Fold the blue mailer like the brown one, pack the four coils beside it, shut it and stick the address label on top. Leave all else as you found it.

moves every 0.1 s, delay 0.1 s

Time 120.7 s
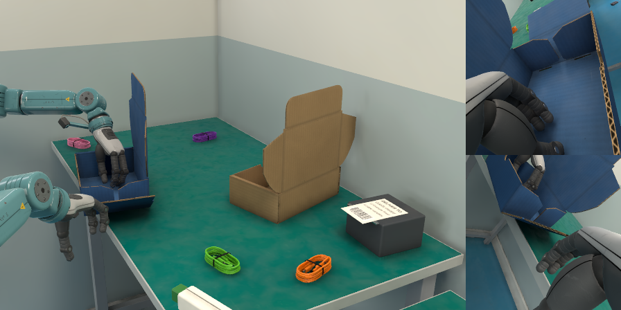C521 R427636488510597522540476588066t516500625i521575625m504586625e395596386 L420639571494598483423507563026t515474624i521433626m505433625e335594601

R512495516509496496500t499511500i500497500m500488500
R513494517510496496500t500511500m500495500
R515494519511496496500t500511500m500495500 Lt496504502
R516494521511495495500t500501500m500499500
R511496514508497497500t501507499i500494499m500495499
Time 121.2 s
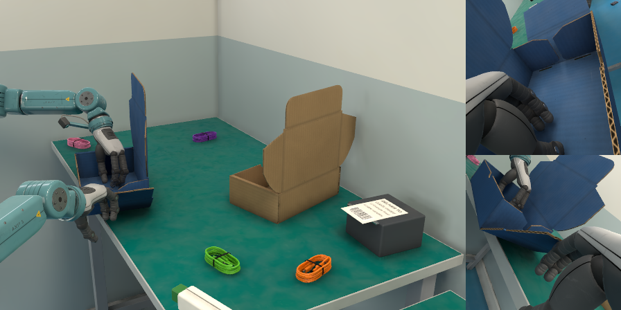C521 R434632499515590542530456584042t515516625i521572625m504573625e397598391 L420639571495598483423507563026t515473625i521433626m505433625e335594601

R505499505t501518496i500487497m500492498
Rt502528493i499483495m500490497
Rt501520495i500490497m500494498 Lt495505500
Rt499490503i500512503m500506502
hold
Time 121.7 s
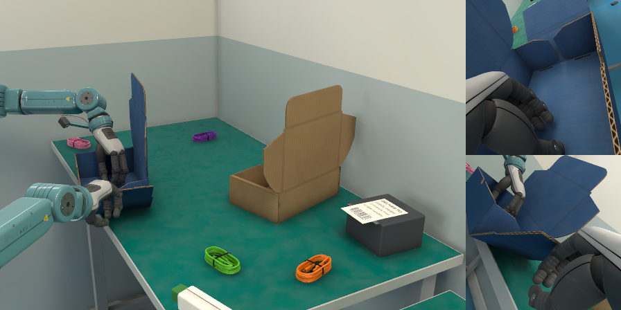C521 R435631500515588544529453583006t517540619i521556621m504564623e397598391 L420639571494598483423507563026t515473625i521433626m505433625e335594601

R502502502i500513503
Lt495505500
R501502502
hold
Lt495506501
hold
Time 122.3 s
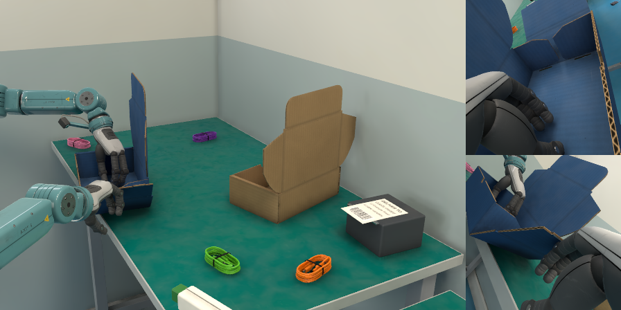C521 R435631501515588544529453583035t515522624i521572625m504572625e398598392 L420639571494598483423507563026t515474624i521433626m505433625e335594601

R500500511502497499500
R497499529505492498500
R496495537507488498500 Lt496505501
R498488533506487499500
R501484527504487499500
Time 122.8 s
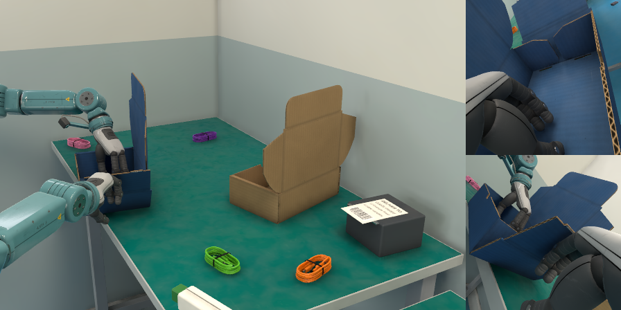C521 R434629512511584553518446583035t515521624i521572625m504572625e401597398 L420639571494598483423507563026t515474624i521433626m505433625e335594601

R500484527502486500500
R499487529500485500500m500501500
R497491532500485500500 Lt496504501
R498494533499485500500m500505500 Lm499499500
R499495532498485500500
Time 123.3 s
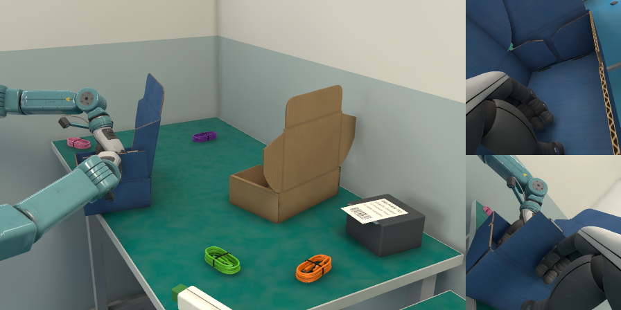C521 R433623526498583556497444583034t515521624i521571625m504569625e405597414 L420639571494598483423507563026t515474624i521433626m505433625e335594601

R499498529498485500500i501503501m500506501 Lt497504501
R497504525498485500500i501507501m500509502
R496509520498486500500i501511502m500511503
R495512516499489500500i501516504m500513504 Lt500501501
R495513513499493500500i501519504m500513504 Lt501501501
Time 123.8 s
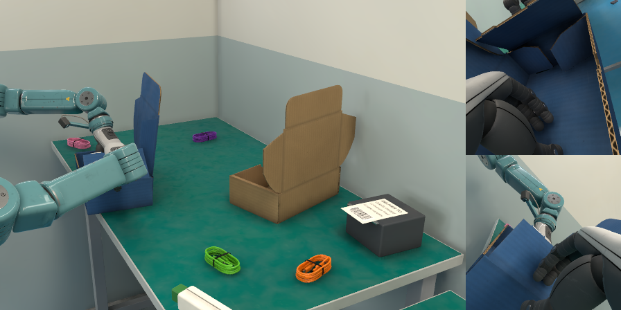C521 R432623536483583553475445579034t515521624i521567624m504573625e405594438 L420639572495598484423506563028t512475624i521433626m504432625e335593601

Ri501515502m500504501 Lt501501501
Ri500505500m500497499 Lt501502501
Ri499496499m500495499
Ri499492499m500493499 Lt501502501
Rm500493499 Lt502502501
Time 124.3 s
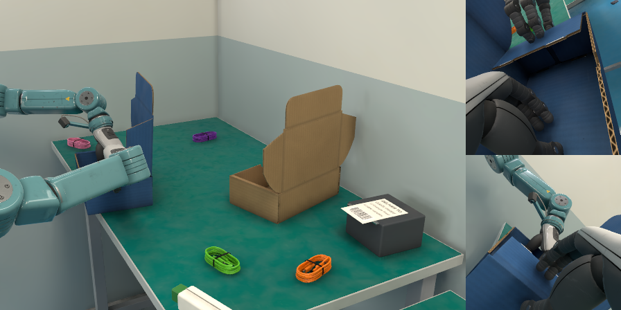C521 R431624538482584552472445579040t515521624i521576625m504577626e405594441 L420639572495598483423507563026t514474624i521433626m504432625e335593601

Rt500499500i500499500m500496499
Rt501506499i500498500
Rt501507499 Lt502502501
Ri500497499
R503504504496499499500t500506499i500497499m500497499 Lt503502501
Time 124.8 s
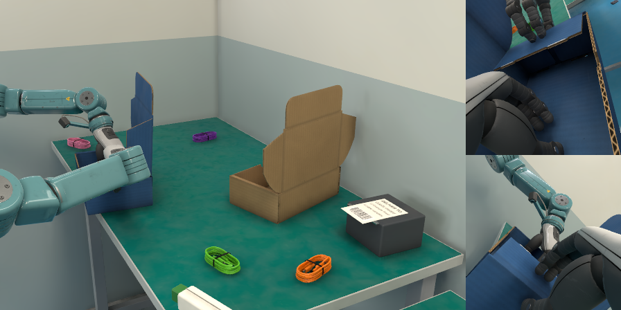C521 R431625538482584552473446579034t515524624i521572625m504575625e405594441 L420639572495598484423506563027t514474624i521433626m504432625e335593601

R505507509492497498500
R505509509488497496500
R503511506485499495500m500499500
R501513504484500494500t498502500i500500501m500500501 Lt504501501
R500515505483500494500t498501500e499481515
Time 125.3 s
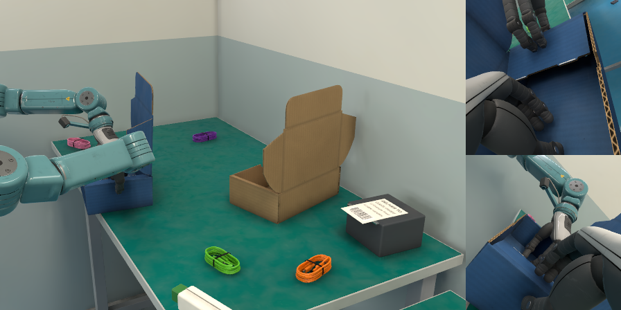C521 R433627539487593535467462587030t516526624i521570624m504573624e405587449 L420639572495599484423506563027t514474625i521433626m504432625e335593601

R499519505482500494500t499500500i500501500
R500521505482500494500i500501500
R500519505484500494500t500499500m500501500 Lt504502501
R501516504486501495500
R500514503488501496500e472489543
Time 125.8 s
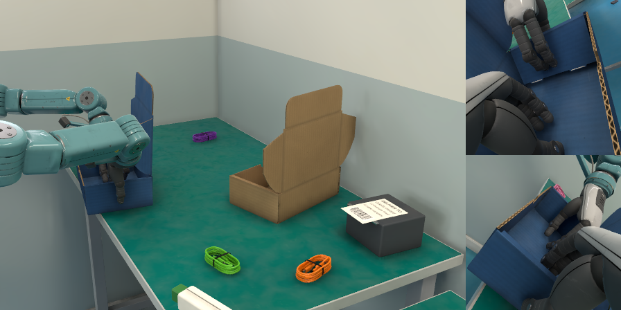C521 R433636540498600505465495593035t515523624i521573625m504574625e399579465 L420639572495599484423506563026t515473625i521433626m504432625e335594601

R498511501491500497500t501503500i500499500e470490540 Lt504502501
R497506500t501504500i500498500m500499500e483494523
Rt501505500e495498507
R501502500499500500500
Rt501502500e500501500 Lt504502500
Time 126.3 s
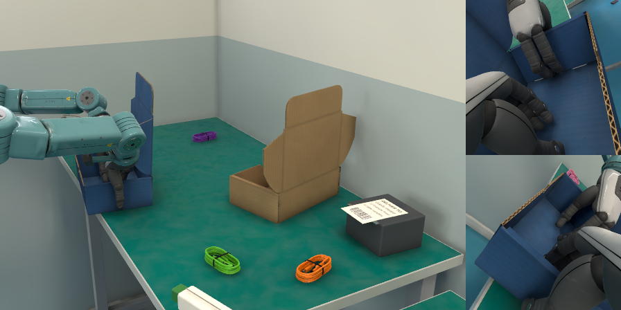C521 R432638540501600497465503593034t515524624i521573625m504574625e392576475 L420639572495599484423506563026t515474625i521433626m504432625e335593601

hold
Rt501500500i500499500
Lt504502501
Rt501500500
hold
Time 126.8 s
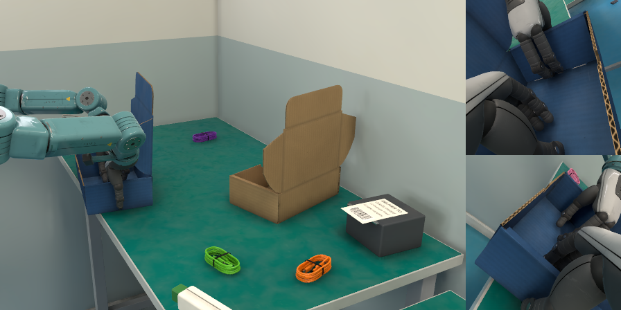C521 R432638540501600497465504593035t515523625i521573625m504574625e392576475 L420639572495599484423507563027t515474624i521433626m504432625e335594601

Ri500500499
Ri500501500
hold
Ri500500501
Ri500499500
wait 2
R501501500498500499500t501508498i500494499m500497499 L499507499
Rt502520494i500486497m500493498e504501496 L498512497
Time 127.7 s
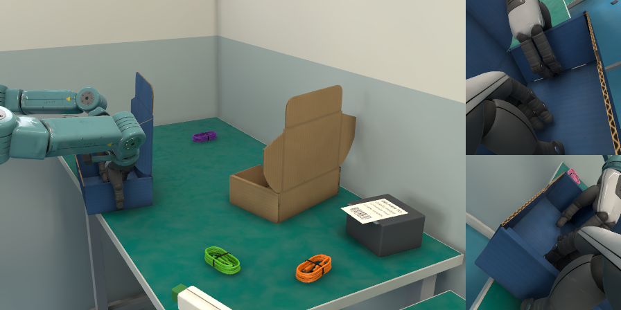C521 R432638540501600496465504593035t516523625i521574625m504574625e391576475 L420639572495599484423506563026t515474624i521433626m504432625e335594601

Rt503528490i499481495m500490497 L498513497t504502501
Rt502527491
R499500502t502527490i499484495m500493498
Rt502528489i500484495m500493498
Rt503529488i500482494m500492498 Lt504501501
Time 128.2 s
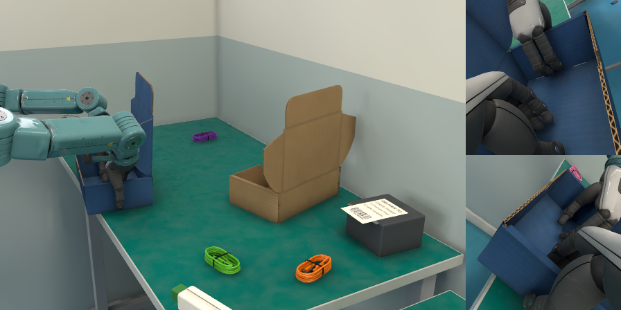C521 R433639539502600495465506593023t516529623i520567624m504568624e392576474 L420639572495598484423507563027t515474624i521433626m504432625e335593601

Rt503530488
hold
Rt503531487i499484495m501494499
Rt503531486
Rm500496499 Lt504500501
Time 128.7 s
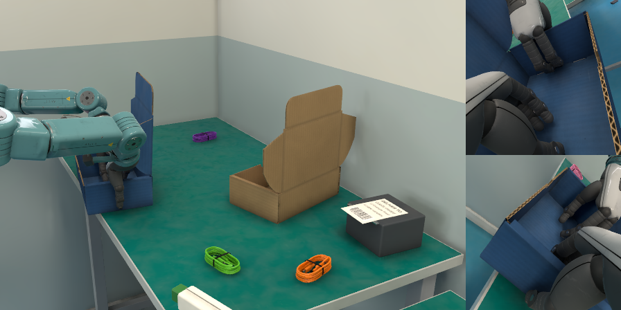C521 R433639538502600494465506594009t516535623i521558623m504560622e392576474 L420639572495599484423506563027t515474625i521433626m504432625e335593601

Rt503530486m500496499
Rm500498499 Lt505500501
Rt502529486i500492496
Lt505500500
R498498506e504502496
R499497506502499501500e509503490
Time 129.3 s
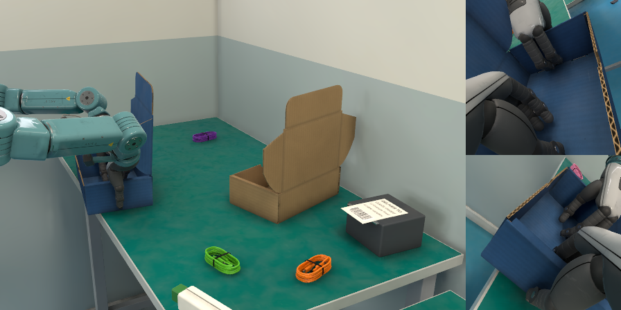C521 R433639538502600494465507594005t517536622i520555622m505557621e393576473 L420639572495599484423506563027t515474625i521433626m504432625e335593601

R499496505504499502500e513505484 Lt505500500
R498496504506499503500t502527487m500498499
R498496504508500503500i500490496
R498496503511500504500t502530486i500486495m500493498 L497513497
R499495503513500505500
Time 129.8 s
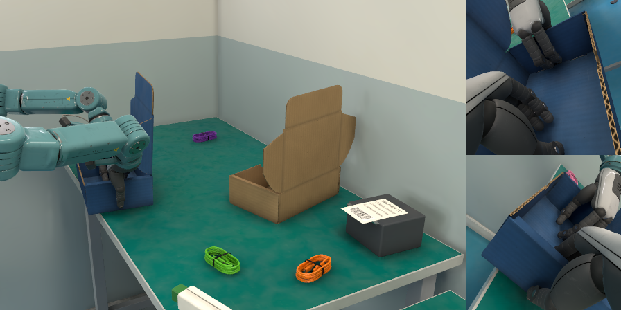C521 R434639538499600502465498594004t517538622i521557623m505558622e401581462 L420639572495599484423506563027t515474624i521433626m504432625e335594601

R499496503514500505500e509509481 Lt505499501
R499496503513499505500e506505485
R498496503509499504500m500492496e504502492 Lt506499501
R498496505501500501500i498485493e501496501
R498496506493500497500
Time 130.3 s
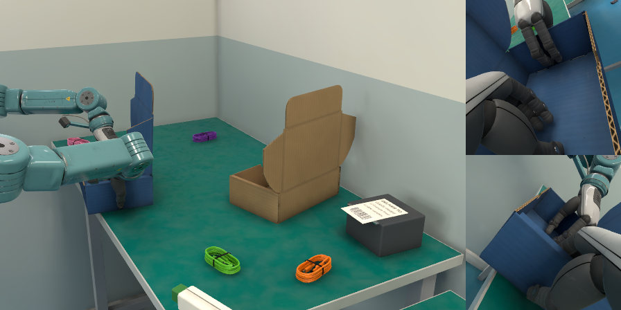C521 R434638537492598519465479591004t517539623i522557624m504558623e404583455 L420639572495599484423506563027t515474624i521433626m504432625e335594601

R497497507489500496500
R497498507488500496500
R498499507490499496500
R498499506492499497500
R498500505
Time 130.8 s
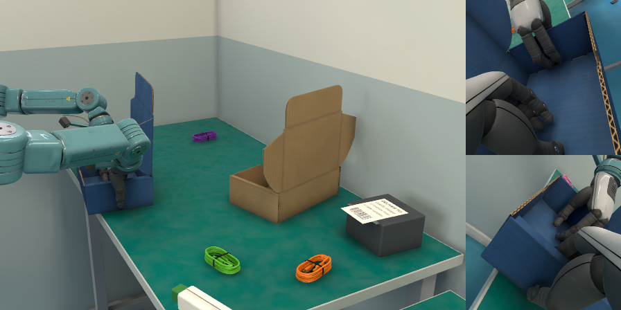C521 R434638537499600502464498593004t516538623i521556624m504557623e400579463 L420639572495599484423506563026t515474624i521433626m504432625e335594601

R499501504
R499501504500500500500
hold
hold
Rt501520491i499491496m501495497
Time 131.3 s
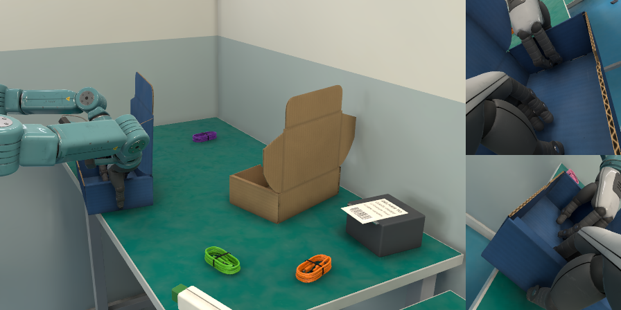C521 R434639538500600498465502594004t516538623i521556624m504557622e398578467 L420639572495599484423506563026t515473624i521433626m504432625e335594601

Rt500505498i500498499m500499499
Rt500499500i500501500m500501500 Lt507500501
Rt500499500i500502500m499502500
Rt500500499i500503500m500503500
Rt500500499i500503500m500503500
Rt500494500i500507501m500507501
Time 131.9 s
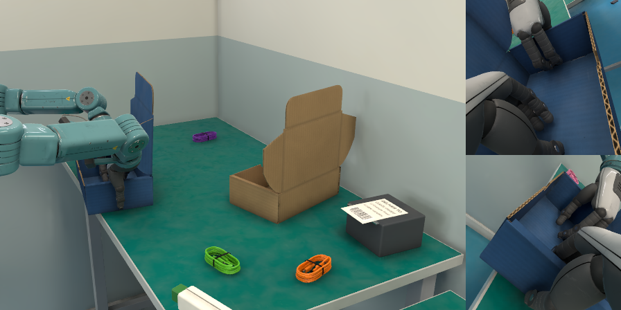C521 R433639538500600498465502593011t516533623i521558623m504559622e398578467 L420639572495599484423506563026t515473625i521433626m504432625e335594601

Rt499493500m500506502
Rt499493501i500505501m500505502
Rt499497501i500503501m500503502 Lt506501500
Ri500502501
hold
Rt500501500i500501500
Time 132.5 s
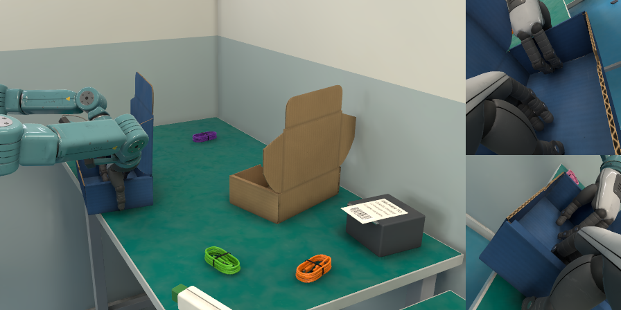C521 R433639538500600498464502593026t515526624i521567625m504567625e398578467 L420639572495599484423506563026t515473624i521433626m504432625e335594601

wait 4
R501500500
R501500499
hold
Lt507501501
hold
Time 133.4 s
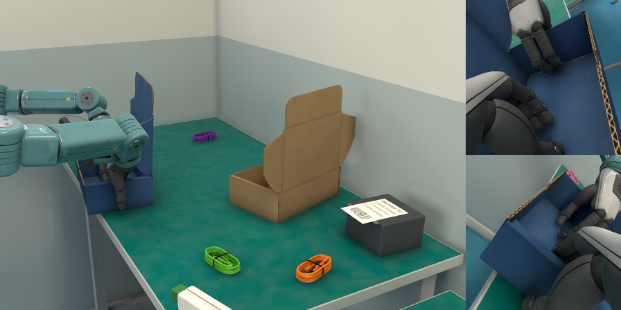C521 R433638538500600498464502593026t515526624i521567625m504567625e399578466 L420639572495599484423507563026t515473624i521433626m504432625e335594601

hold
R501497501
R501492500501500501500
R501480500
R501468499501500500500
R501462500503500501500
R502463499505500502500
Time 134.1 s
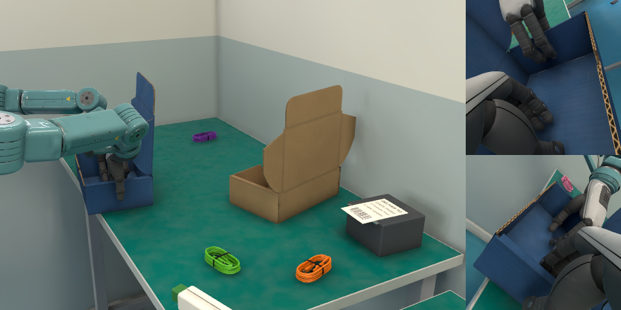C521 R433630538500600499464501593026t515526624i521567625m504567625e402574462 L420639572495599484423507563026t515474624i521433626m504432625e335594601

R502475499504500502500
R501490499
hold
hold
hold
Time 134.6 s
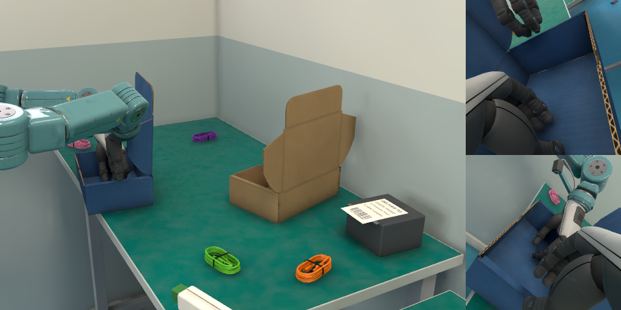C521 R434619538498600504465495593026t515526624i521567625m504567625e405571457 L420639572495599484423507563026t515474624i521433626m504432625e335594601

R500501501
R501500500502500501500t500504500i500497500m500496500 Lt506501501
R503497498508499503500t500505500i500496500m500495500e506502488
R504495496511499504500t500505500i500496500m500495500
R503497497508500503500t500504500i500496500m500495500 Lt506501501
Rt500504500i500496500m500495500
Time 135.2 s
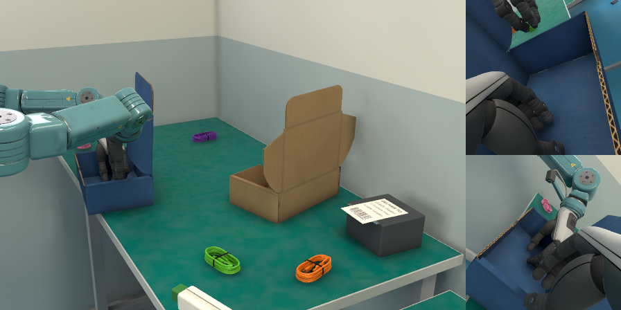C521 R434617537494599515464484592017t515531624i521563625m504562625e407571452 L420639572495599484423507563027t515474624i521433626m504432625e335594601

R501501501t500504500i500496500m500495500
R501502501t500504500i500496500m500495500 Lt505501501
R501503500t500504500i500496500m500495500
R501505500t500504500i500495500m500495500
R501507500t500504500i500495500m500495500
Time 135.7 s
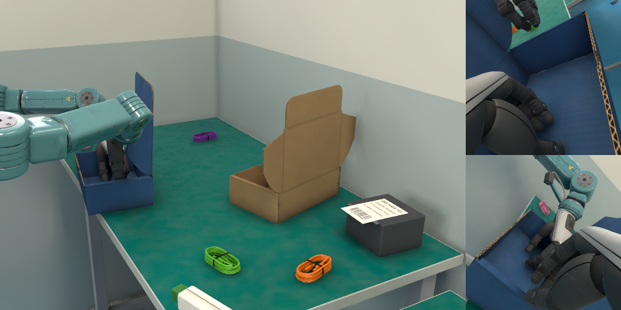C521 R434618537494598516464482592004t515537624i521557625m504554625e408573451 L420639572495599484423507563026t515474625i521433626m504432625e335594601

R501510501t500505500i500495500 Lt505501500
R501511501t500505500i500495500
R501511501t500506498i500496499m500498499
R501510500t501518493i499488495m501494497
R501512499t502519492i499487494 Lt505501501
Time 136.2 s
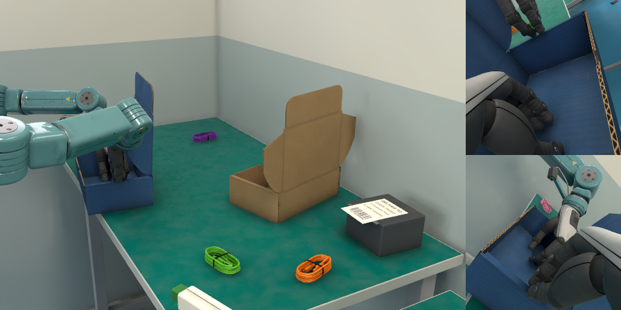C521 R434622538494598517464482592000t515542624i521551625m504549624e407575452 L420639572495599484423507563026t515473624i521433626m504432625e335594601

R502514499t502519492m501493498 Lt505501501
R501515499t501513495i499491496m500496499
Rt501507497i499495498m500498500
R501513499t500505499i499496499
R502505500m500499501
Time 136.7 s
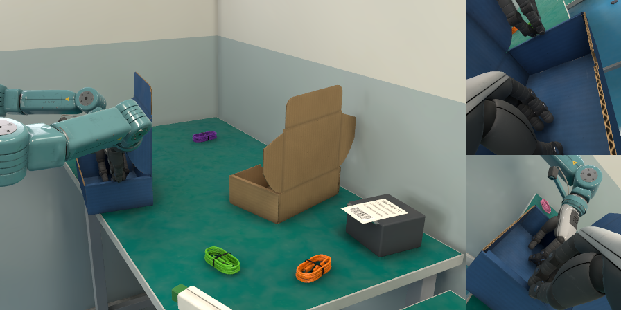C521 R434622537494598518464482592000t515543624i522552626m505547623e407575452 L420639572495599484423507563026t514473624i521433626m504432625e335594601

R501495500
R501483500t500505498i499496498m500502501
R501477500t500504499i499496499
R501485500t500505498i499496498 Lt505500501
Rt501508497i499493497m500499499
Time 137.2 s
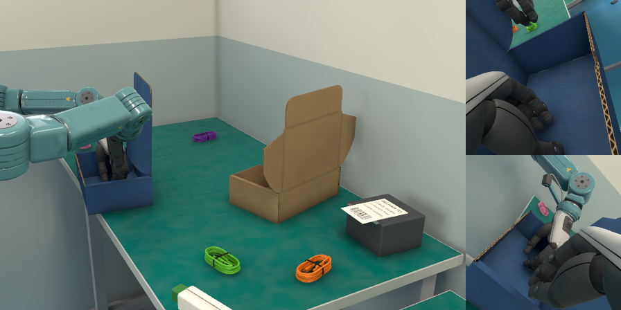C521 R434615537494598516464482592000t515542624i521552626m505549625e408572451 L420639572495599484423506563026t515473624i521433626m504432625e335594601

hold
Rt501512496i499491497m500498499
R501503500t501513496m500497499
R501510500t501508497i499493497m500499499
R502516499t500501499i500498499m500501500 Lt504500501
R502518499t500500499
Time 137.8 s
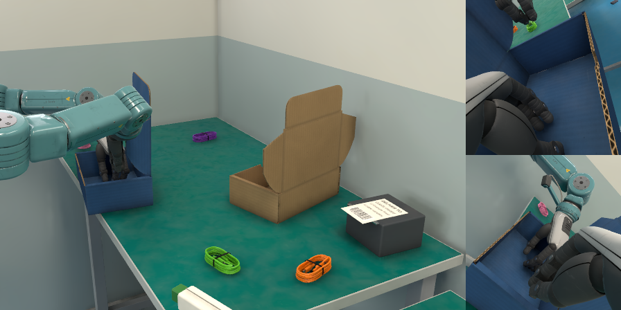C521 R434616537494598516464482592000t515544624i521552626m504549624e408572451 L420639572495599484423507563026t515473624i521433626m504432625e335594601

R501515500t500502499i500497499
R501513501i500497499
R501511501 Lt504501501
R502512500t501505499i500496499m500500501
R502514499t502518493i499488495m500496499
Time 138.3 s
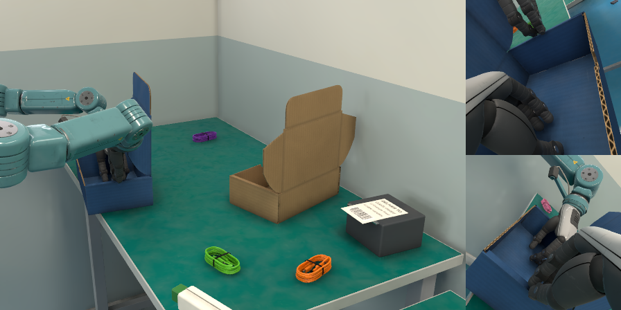C521 R434622537494598517464482592000t515542624i521551626m504548623e407576452 L420639572495599484423507563026t514473625i521433626m504432625e335594601

R502515499t503522490i498486493m500495498
R502516499t503523490i498485493m500492498
R502516499t503524489
Rt504524489i500484492
R504516500498500500500t505525488i503483492 Lt506501500
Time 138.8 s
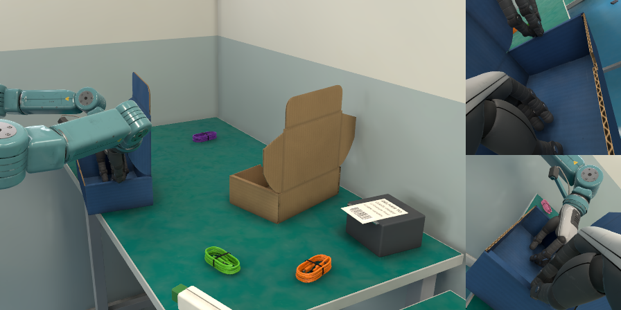C521 R433622537493598518464481591000t513543624i517551625m503545622e407576452 L420639572495599484423507563026t513473625i521433626m504432625e335594601

Rt505526488i501482492m502495498
Rt504526487i498481491 Lt506501500
Rt504526487m501494497
R500515500t503527486i498480490
R499513500t503528485i497479489 Lt506501501
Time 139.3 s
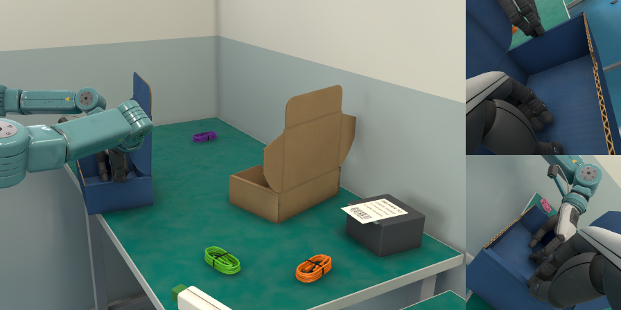C521 R435622537494598517465482592000t516545623i522551626m506544623e407576452 L420639572495599484423507563026t514473624i521433626m504432625e335594601

R499504499t503529485m499494496e501497499
R500493500t503530484i497478489m499493496e502491498
R500482500e503488498
R500477500t502507497i498492497m501504501e503488498
R501484500t502506498i498492497e501491499
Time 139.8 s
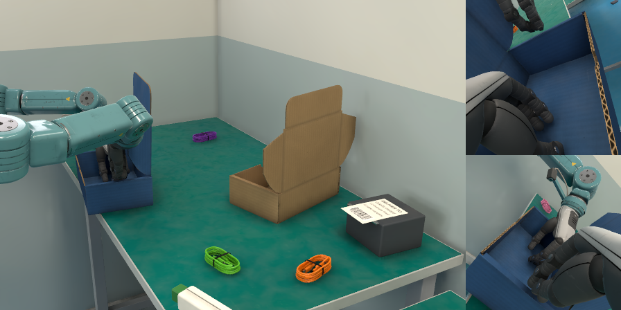C521 R434617537494599516464483592000t514548623i522551626m503543623e408572451 L420639572495599484423506563026t515473624i521433626m504432625e335594601

Rt502506498
Rt503518492i498483493m501498499
Rt503520490i498481491m500497498
Rt502519491i498482492m500498498
Rt502514493i499486494m499500499
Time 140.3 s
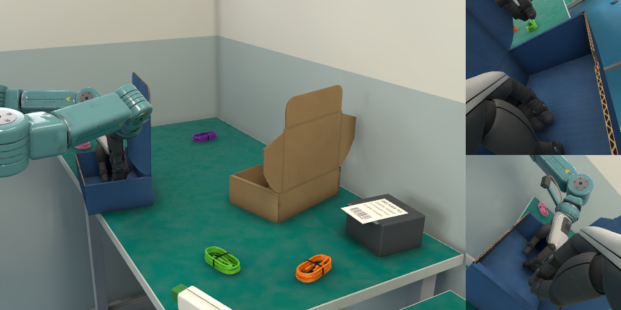C521 R434615537494599516464483592000t514547623i519553626m504545623e408571451 L420639572495599484423507563026t515474624i521433626m504432625e335594601

Rt502510494i501488495m500501500
Rt501505497i502491497m499502502
Rt500500498i500495498m499503502
Rt499496500i499498500m499505503 Le498511496
Ri499498500 Lt505501502e498520490
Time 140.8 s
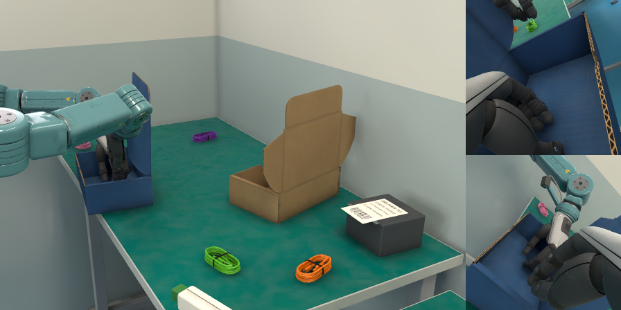C521 R434615537494599516464483592000t515546622i523552626m504546623e408571451 L420639572495599484423507563026t515473624i521433626m504432625e335594601

Le499526486
L498513497e500528483
Lt504501501e501529480
Rt500501500 Le502528478
Rm500499500 Le503527476
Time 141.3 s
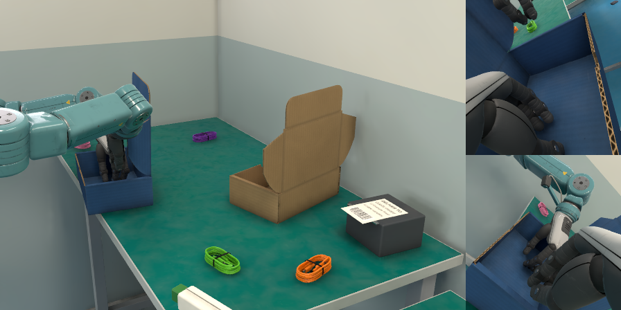C521 R434615537494599516464483592000t514543622i522552626m503550625e408571451 L420639572495598483423507563026t514474625i521433626m504432625e336603595

Lt504501500e504526474
Le506524473
Ri499498499 Le507522471
Rt501502500m501499499 Lt504501500e509520470
Le510517469
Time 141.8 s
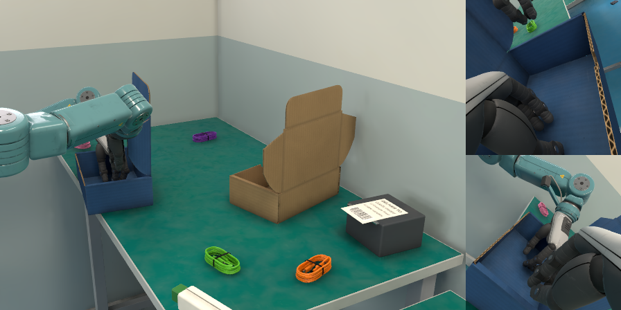C521 R434615537494599516464483592000t514543623i522551626m503550625e408571451 L420639572495599484423507563026t514474624i521433626m504432625e341615580

Le509514472
hold
hold
hold
R505500498500505500500t500498500i500501500m500502500 L500512500497497501500t504508501i500494500m500494500
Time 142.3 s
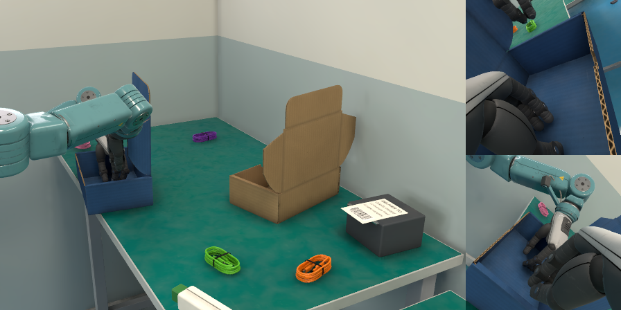C521 R434615537494599516464483592000t514543623i522552626m504550625e408571451 L420639572495599484423506563026t514473624i521433626m504432625e344618573

R509498494500510500500t500485502i501514503m499509501 L501511501497496501500t504515501i500488500m500489500
R511497492500512500500t500471501i502523502m500529502 L504510498501502498500t503524500i500484500m501484500
R511497493499512500500t500470500i500526500m500530500 L507510494506510495500t502531499i500484500m501484500
R511498494499513501500i499519499m501521499 L508511492509514493500t501531498
R511498494499513501500t501491500i498511498 L508511493510514492500t499528498m500494500
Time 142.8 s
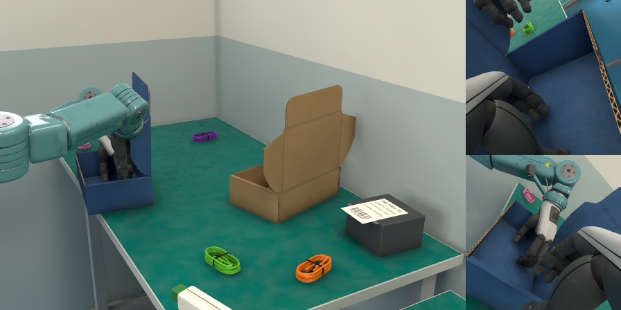C521 R439613533497599516482484597046t514516624i523576628m503578626e411570443 L423639571499599489428507569058t519487624i521414626m504414625e346617573

R512498493500512500500 L508511494509514492500t499523497
R511498494500512500500e504490486 L508511496508515491500t496515498
R511497494499512500500 L509510498508515490500t494506499
R511497493499512500500t500501500i500500499 L510510498508515489500t495495502i499501500m500501500
R512498492500512500500i500499499m500501499 L511511500508515490500t497479504i499507500m500505500
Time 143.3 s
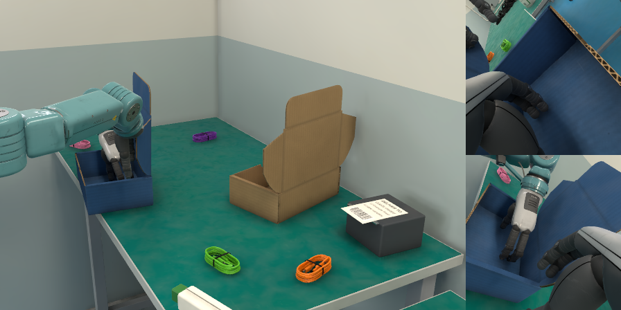C521 R445611530501599515506485599057t515511624i521583626m504582626e413565435 L428640568517599505451504587084t517511622i522413625m504411625e348615573

R512498492500513500500 L511512503507514490500t499468503i499513500m500508499e501500498
R512498493499513501500 L511514505507514489500t500466501i499515499m500508499
R513498494499513501500 L511516506506514489500i500511500m500504500
R513499494499512500500 L512517507503509494500t500482499i500504500m500499500
R513499494499512500500 L512517507t501494499i500498501m500496501
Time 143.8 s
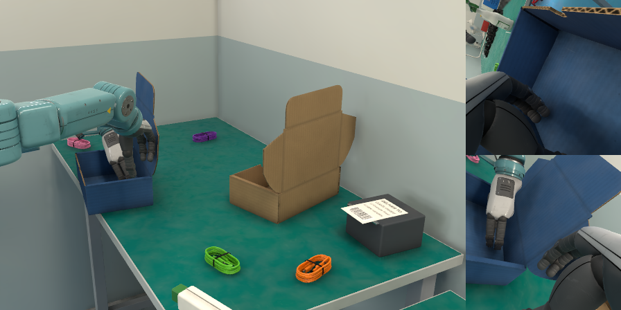C521 R450609525504599514529486595056t515511624i521582625m504583625e413560431 L434639569536593508474502596047t515482625i520422625m504419625e349614574

R512498494499512500500 L513517508501499501500t501503500i500495501m500495500
R512498495500512500500m500500501 L514517509501497501500t500508500i501493501m500496500
R508500497500508501500 L515517511501496501500t500510501i501493501m500497500
Rm500499501 L517517513502495501500t500511501i501494501
L520517515502494501500i501495500m498498501
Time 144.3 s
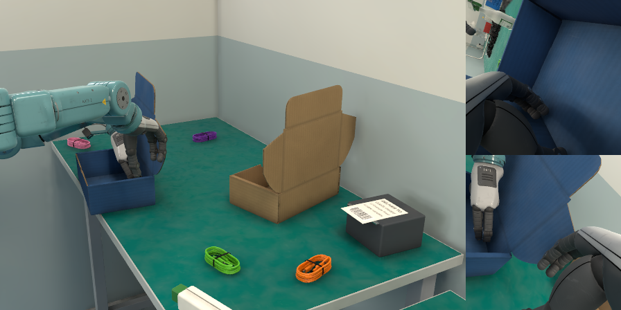C521 R454608522506599513543486589056t515511624i521582625m504583626e413556429 L440639572536593509470502595051t517480624i520417626m506413625e354609574

L520518516501495501500t498513501
L519518516500495501500
Rm500500499 L517519515500496500500t495515501i500498500
L513519513500497500500m499499500
L507516510499498500500
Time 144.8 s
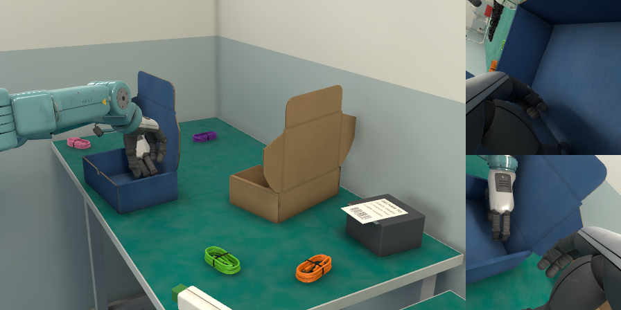C521 R454608522506599513543486589055t515511624i521582625m504582625e413556429 L447639577534593513463500593052t523479623i521413625m505412625e360602573

L495502503498497502500
L483486496497494504500
R501500501 L479468492495490507500e490511502
L482459491494487508500e499500500
L487465494493485509500t499503500i500499500m500499500e502496500
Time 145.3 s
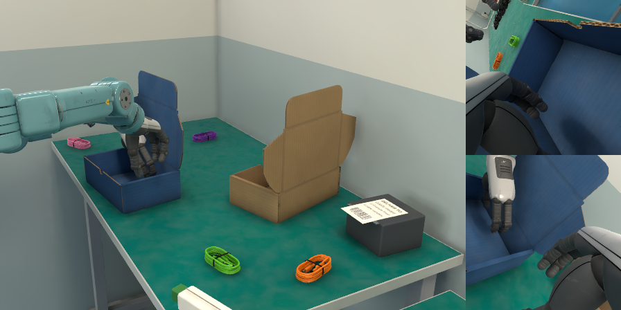C521 R454608523506599513543486589056t515511624i521582625m504582625e413556429 L440628575523597512449501586067t516494624i521412625m504412625e356606574

L489473499493484508500
L489479502494483505500
L489484505494482504500
L489490507494482503500
L489493508495482502500
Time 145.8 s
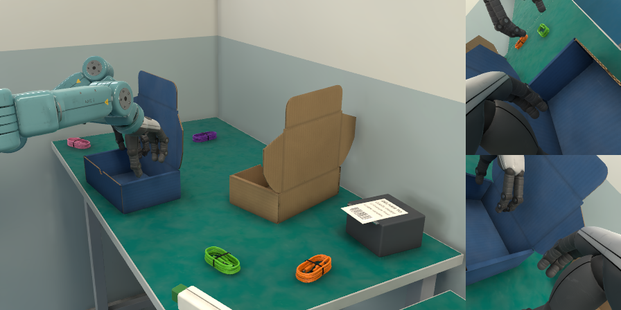C521 R454608523505599513543486589056t515511624i521582625m504582625e413556429 L433618576510599505425504566070t515496625i521411625m504411625e354607575

L489494508495482501500
L489494509495482501500
L490495510495482501500
L490496510496482501500
L489496509496482501500e494509495
